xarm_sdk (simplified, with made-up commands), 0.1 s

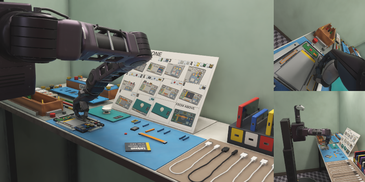R 427 156 3, 0 0 -100, 1 100 0, 2, tips 15 28 91, 15 48 92, 6 37 56, -8 35 50, -18 34 45. Base. Camera -247 -711 387, 74 63 -24, 65 -76 3
arm.set_servo_cartesian([427.2, 155.9, 3.3, 179.8, 0.0, 179.6])
arm.set_gripper_position(19)
arm.move_thumb(14.6, 27.9, 90.5)
arm.move_index(15.3, 47.7, 91.9)
arm.move_middle(5.8, 37.0, 56.3)
arm.move_ring(-8.1, 34.7, 50.3)
arm.move_little(-18.4, 34.3, 45.2)
base.move(0.0, 0.0, 0.0)

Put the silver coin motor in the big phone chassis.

arm.set_servo_cartesian([427.3, 155.8, 2.3, 179.9, 0.0, 179.6])
arm.set_gripper_position(0)
arm.move_thumb(14.6, 29.9, 89.5)
arm.move_index(15.3, 45.7, 90.8)
arm.move_middle(5.8, 37.0, 56.5)
arm.move_ring(-8.2, 34.6, 50.4)
arm.move_little(-18.2, 34.3, 45.2)
